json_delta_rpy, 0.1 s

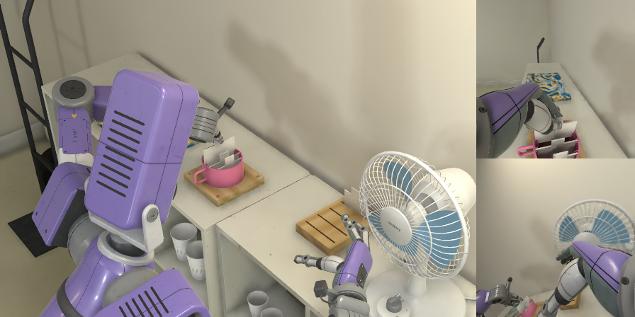R 426 -132 1180, -4 98 -20, 95 10 28, 96, tips 15 -12 123, 21 106 124, 4 106 125, -13 107 122. L 495 451 1049, 57 14 -81, 23 -97 -1, 0, tips 14 -41 124, 23 -53 125, 6 -54 125, -10 -43 55. Camera -196 -1050 2168, 36 73 -58, 88 -48 -5

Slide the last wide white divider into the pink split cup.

{"left": {"position": {"x": -0.4, "y": 0.4, "z": -8.6}, "rotation": {"roll": -1.1, "pitch": -0.2, "yaw": -0.9}}}
